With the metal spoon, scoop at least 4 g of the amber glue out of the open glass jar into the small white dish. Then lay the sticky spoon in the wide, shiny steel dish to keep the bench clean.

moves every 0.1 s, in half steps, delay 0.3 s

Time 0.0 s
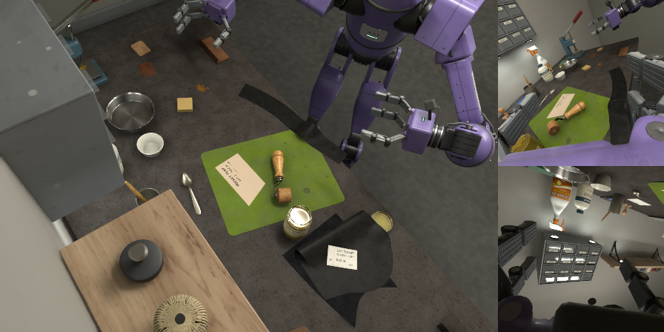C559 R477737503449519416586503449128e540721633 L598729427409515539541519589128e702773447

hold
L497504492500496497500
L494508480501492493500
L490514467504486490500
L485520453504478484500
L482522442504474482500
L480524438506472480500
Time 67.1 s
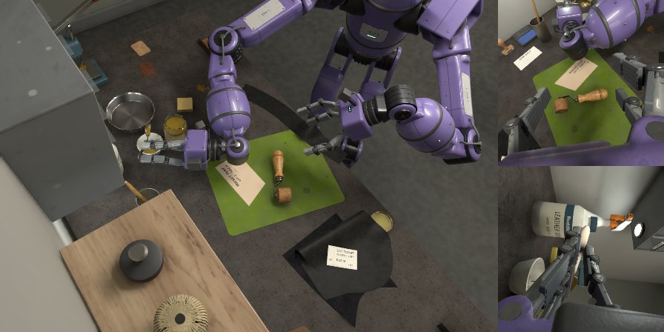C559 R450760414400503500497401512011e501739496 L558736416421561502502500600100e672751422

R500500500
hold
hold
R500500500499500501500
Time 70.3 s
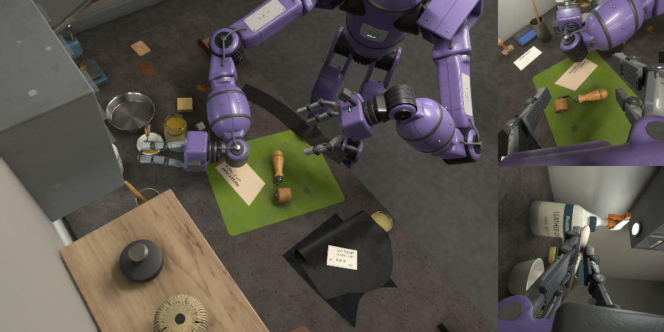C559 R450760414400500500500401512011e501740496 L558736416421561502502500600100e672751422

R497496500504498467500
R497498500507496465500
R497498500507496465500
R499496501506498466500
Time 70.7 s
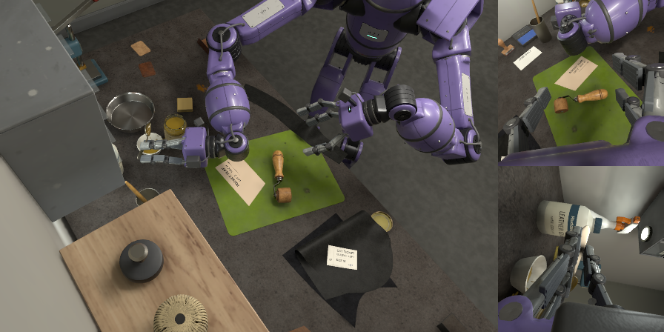C559 R450760415401514499486401509011e499736497 L558736416421561502502500600100e672751422

R500496500506498466500
R497496500506496466500
R497496500507496465500
R499498501506498463500
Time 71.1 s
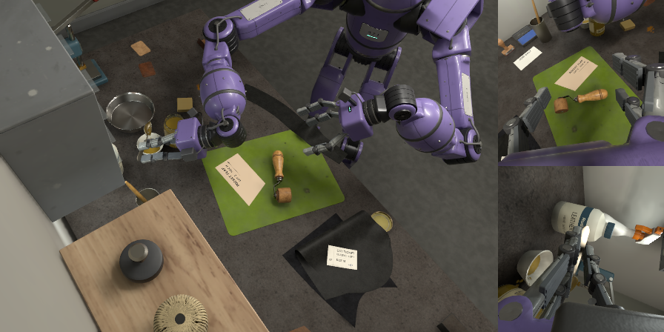C559 R449759415408540498460408504011e497732499 L558736416421561502502500600100e672751422

R497498506504498465500
R493496513503496466500
R486494523499496467500
R480496534494496466500e479478538
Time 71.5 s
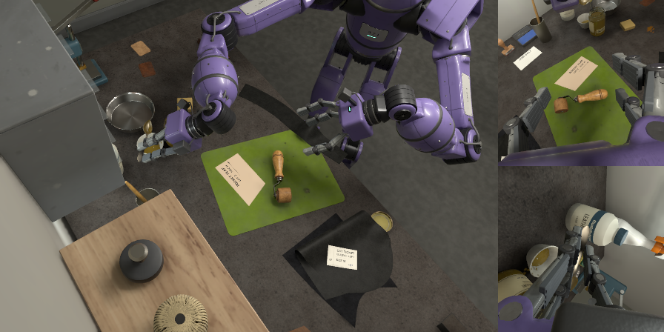C559 R449758415422563499437422499011e496728499 L558736416421561502502500600100e672751422

R474498545492494466500
R467496555490494467500
R466500559490496467500
R464502561489496469500
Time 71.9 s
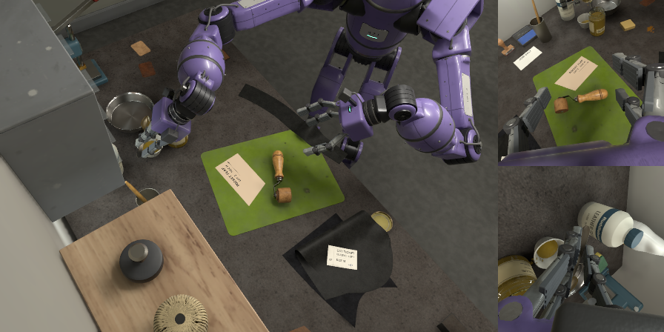C559 R446758419441581496419441497011e493724504 L558736416421561502502500600100e672751422

R464510564486494472500
R463518568486494474500
R463524568486494480500
R469530562487494484500
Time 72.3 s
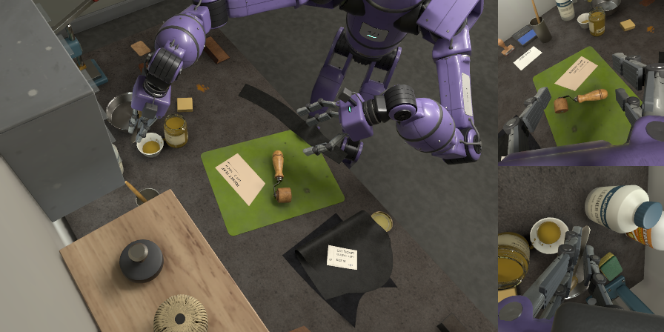C559 R439758432463592487407462498011e488721518 L558736416421561502502500600100e672751423

R476536549490496490500
R483540534493498493500
R491538517496500496500
R497532506
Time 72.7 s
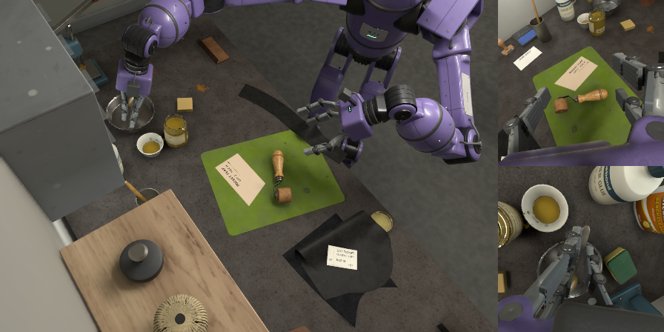C559 R432763446479595475403477496011e485722534 L558736417421561502502500600100e672751423

R500524500499500501500
R500518500
R500510500499500499500
R500508500
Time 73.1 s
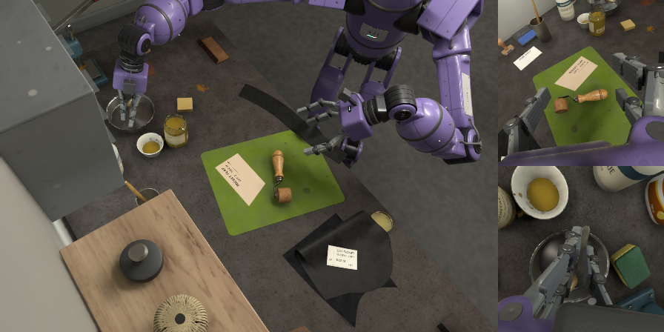C559 R429771451483594471402481496011e485724539 L558736416421561502502500600100e672751423

hold
hold
hold
hold
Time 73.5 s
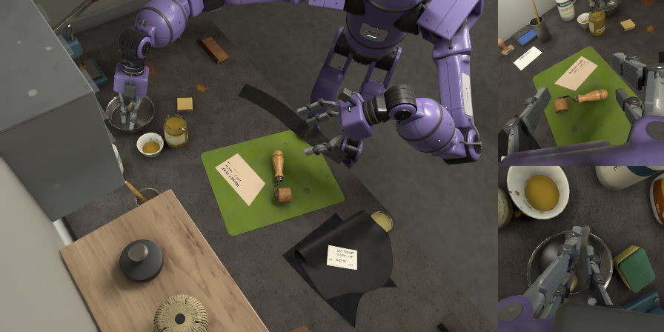C559 R429773451483594470402481496011e485726540 L558736416421561502502500600100e672751423

R500500500500500500515
hold
hold
hold
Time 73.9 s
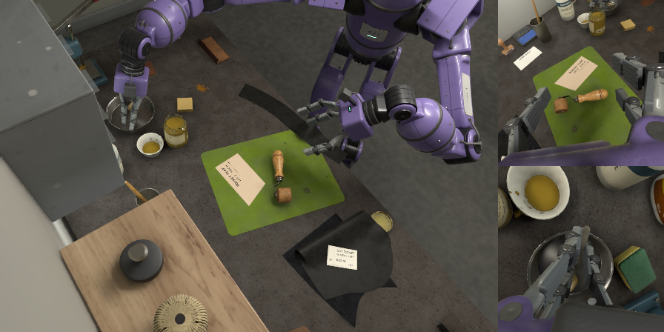C559 R429774451483594470402481496011e485726540 L558736416421561502502500600100e672751423

hold
hold
hold
hold
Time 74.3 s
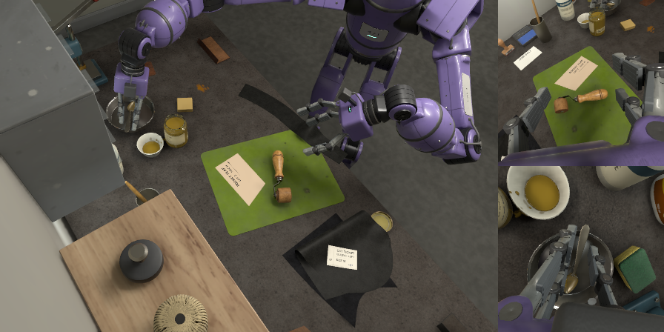C559 R429774451483594470402481496026e485726540 L558736416421561502502500600100e672751423

hold
hold
R500498500
R500488500
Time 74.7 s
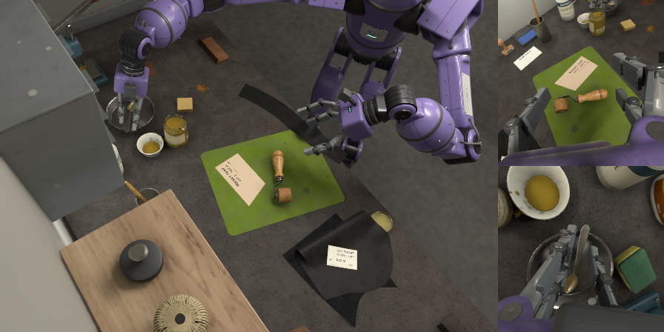C559 R429774451483594470402481496026e485726540 L558736416421561502502500600100e672751423

R501476501499500501505
R504462504500500503500
R510454507500500503521
R516442510499500507500
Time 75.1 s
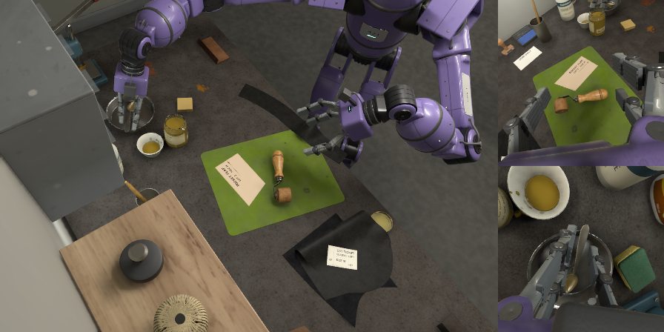C559 R429773451483594470402481496026e485725540 L558736416421561502502500600100e672751423

R521436516497502511540
R528430520497502514538e501446555
R534430523497502514540e504436558
R532434521497502514522
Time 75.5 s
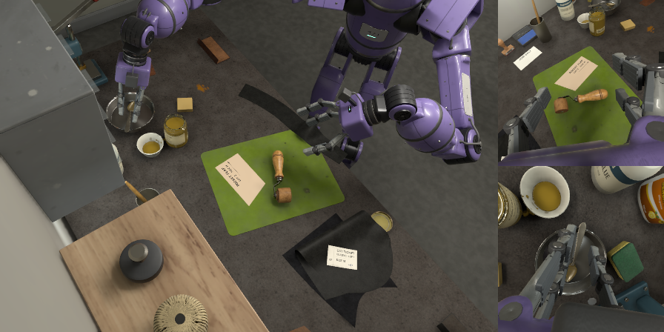C559 R431762452479593470403477497034e484720544 L558736416421561502502500600100e672751423

R528446520497502511513
R520456514497500508500
R514474509500500506500
R507488504500500503500
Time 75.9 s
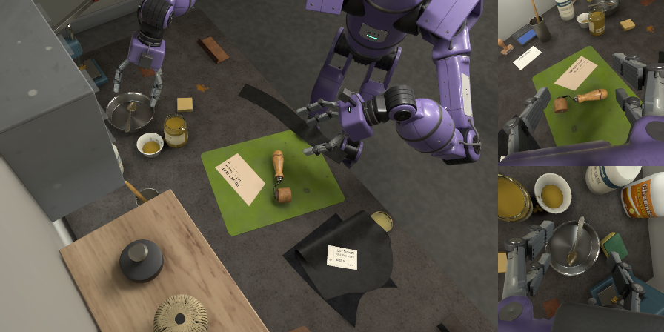C559 R438748457468589468406466499092e485708555 L558736417421561502502499600100e672751422

hold
hold
hold
L484502507
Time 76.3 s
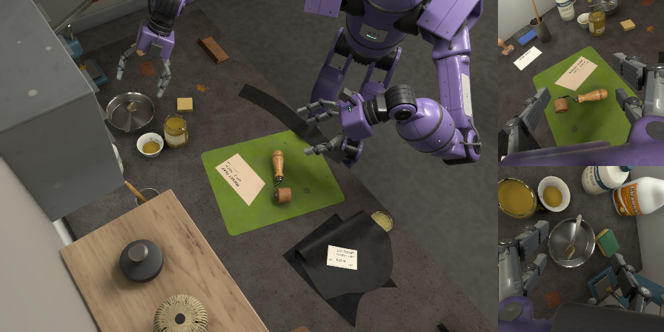C559 R441741459463587467408461500103e486700560 L558736416421561502502500600100e672751422

L466506514500500500505
L446512520
L432514525500500500510
L422514532
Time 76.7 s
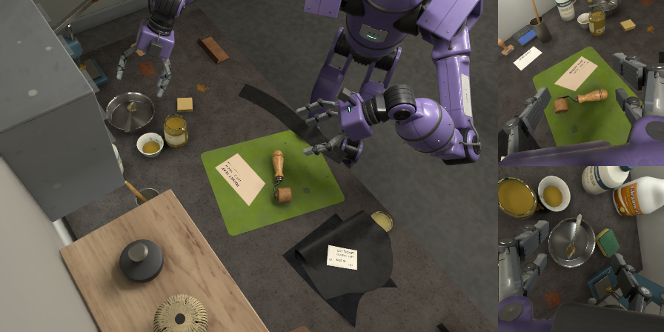C559 R441741459463587467408461500103e486700560 L557736417421561502502500600100e671751422

L415518536500500500510
L412518536
L411518535499500501504
L411518535
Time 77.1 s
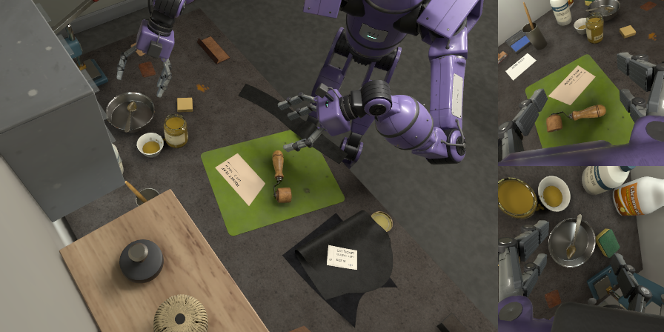C559 R441741459463587467408461500103e486700560 L543739422421562502502499600110e659751422

L411516535500500500504e424500525
L412516536
L412518536
L414524532
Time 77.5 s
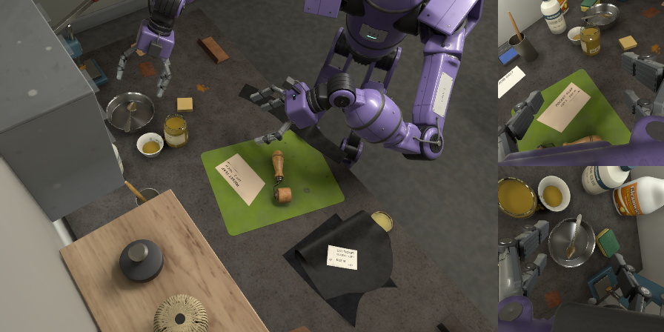C559 R441741459463587467408461500103e486700560 L523743430421562502502500600119e642751425

L418528528
L425534521
L433542515500498503494
L442546507
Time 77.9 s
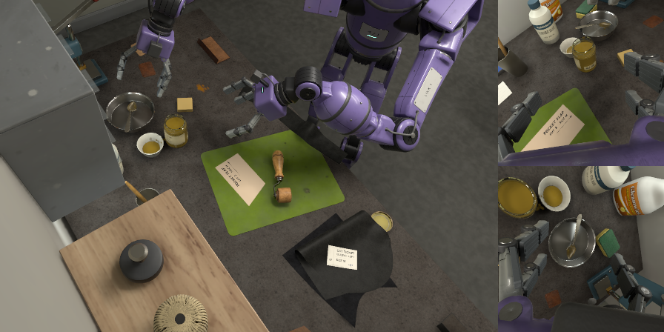C559 R441741459463587467408461500103e486700560 L503747438422562502503499600123e626750431

L452546503499500501492
L465536498
L476528498
L490516499
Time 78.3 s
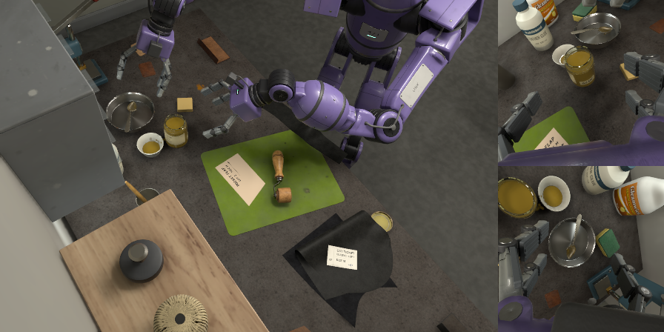C559 R441741459463587467408461500103e486700560 L488756442421562502502499600123e615750437

hold
L501500499
hold
L497500500500500500496
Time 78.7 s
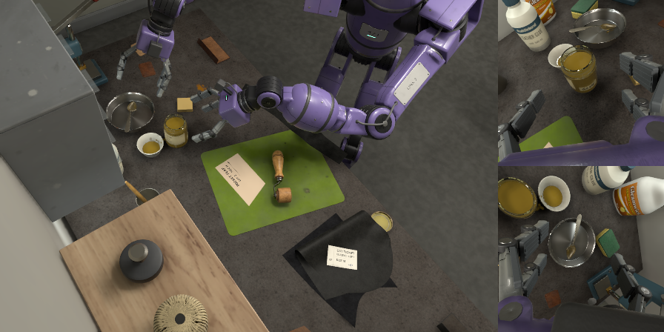C559 R441741459463587467408461500103e486700560 L482763442421561502502500600115e611750441

L489508500
L477518500500500500489
L465528501
L455534503500500500486
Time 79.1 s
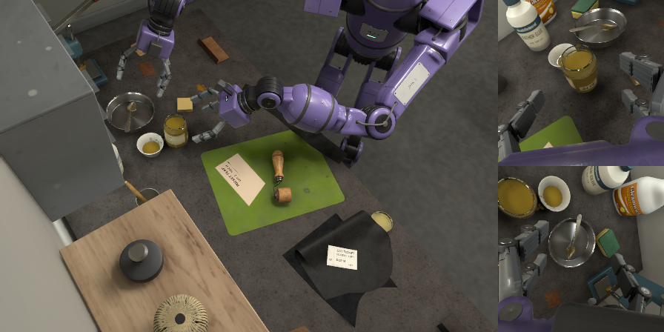C559 R441741459463587467408461500103e486700560 L482763442421561502502500600115e611750441

L455536503
L459532501500500500495
L467526501
L475520500
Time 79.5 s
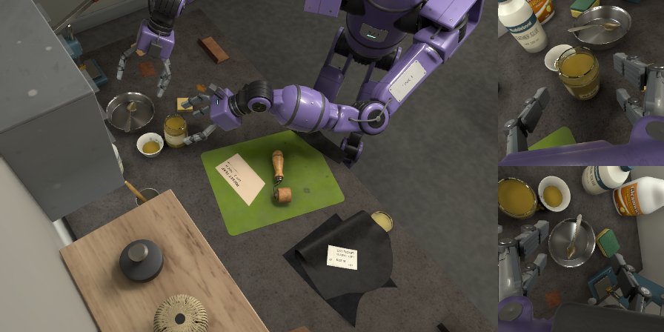C559 R441741459463587467408461500103e486700560 L475768442421561502502500600098e606749445

L480514500500498500497
L486510500
hold
hold
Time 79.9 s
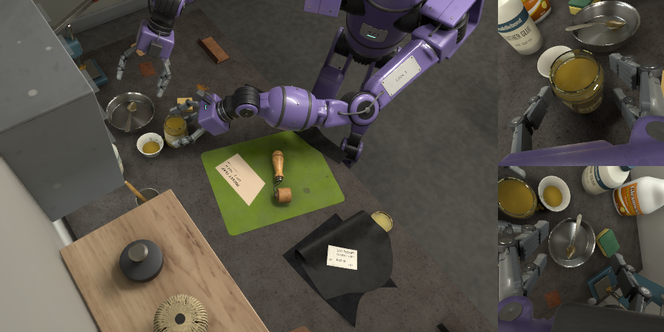C559 R441741459463587467408461500103e486700560 L468774442421562502503500600093e599747450

L500500500500500500460
L500500500500500500460
L500500500500500500460
L500500500500500500460
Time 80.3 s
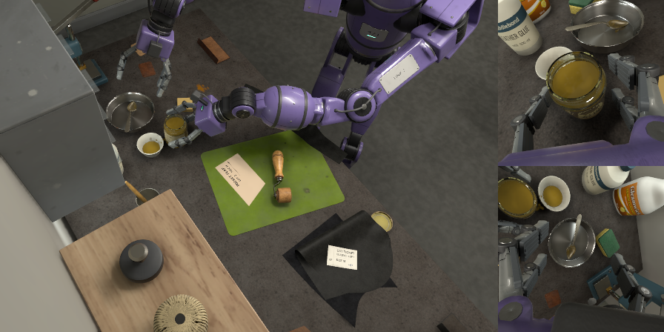C559 R441741459463587467408461500103e486700560 L466775442421562502502500600090e598746452

L500500500500500500490
L500500500500500500490
L500500500500500500490
hold
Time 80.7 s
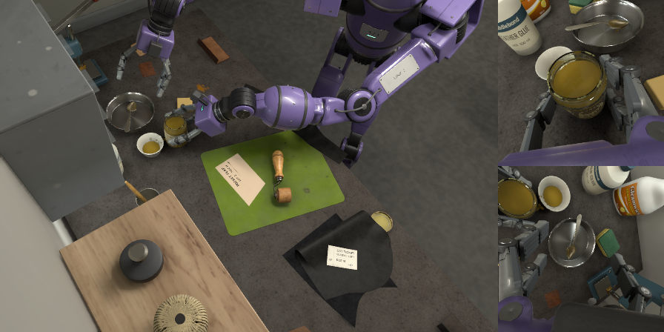C559 R441741459463587467408461500103e486700560 L466776442421562502502500600068e598746452

hold
hold
hold
hold
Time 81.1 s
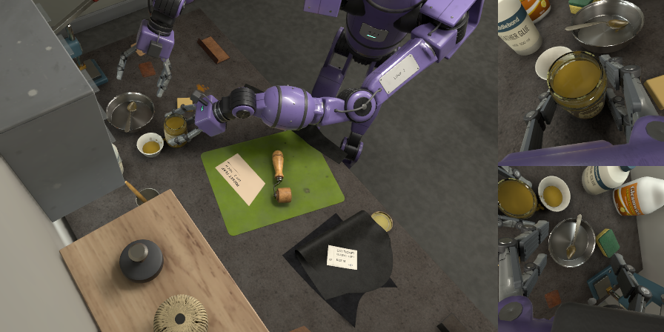C559 R441741459463587467408461500103e486700560 L466776442421562502502500600068e598746452

L500492500
L501482499
L504470496
L511462492
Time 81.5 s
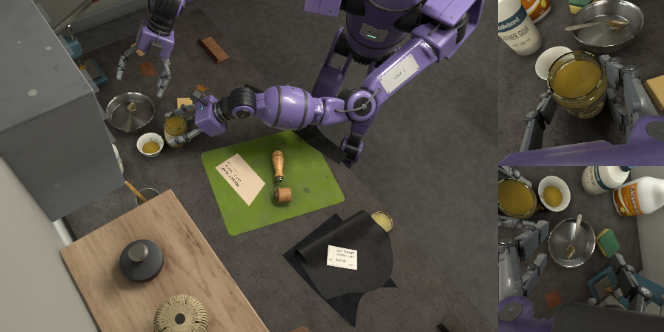C559 R441741459463587467408461500103e486700560 L466776442421562502502500600068e598746452

L526460480
L541462468
R501500499 L555466456e547516462
L567470448e555520459
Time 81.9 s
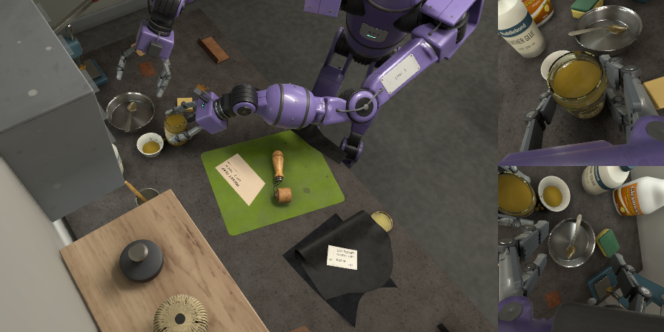C559 R441741459463587467408461500103e486700560 L467770441421562502502500600068e598744450

L572476442501498501500e562516455
L574480441501496501500
L575490439500494500500
L577496438500492500500
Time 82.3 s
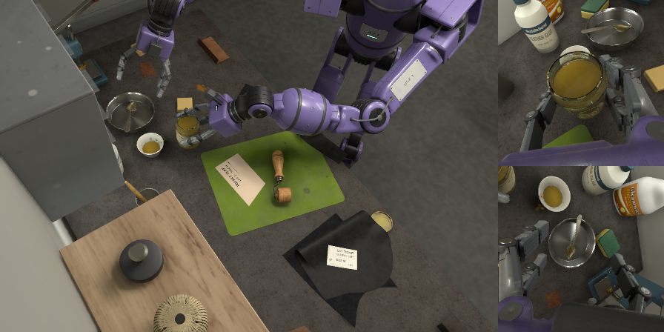C559 R441741459464587467408461500103e486700560 L478763432421562501502500600068e608747441

L577498438500490500500
L577498438500490500500
L577500438500492500500
L575500437500492500500
